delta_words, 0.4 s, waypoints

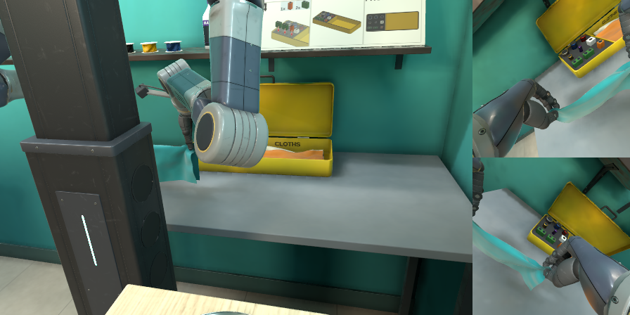R -143 331 895, -4 100 5, 18 -4 98, 0, tips 15 34 124, 24 46 124, 3 44 124, -10 43 56, -22 42 51. L -343 332 944, 6 100 2, -30 4 -95, 0, tips 15 -36 124, 24 -48 125, 6 -50 125, -10 -43 56, -22 -42 51. Base. Camera 480, -2 39 92, 100 6 0

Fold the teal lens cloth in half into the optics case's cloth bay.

R right 55 up 2 near 7 tipaway 0t501517494i497493497m502495496r500499501l500500500 L right 54 up 2 near 7 tipaway 0 open 1t502484495i497509496m499507496r500500500l501501501 B500500500
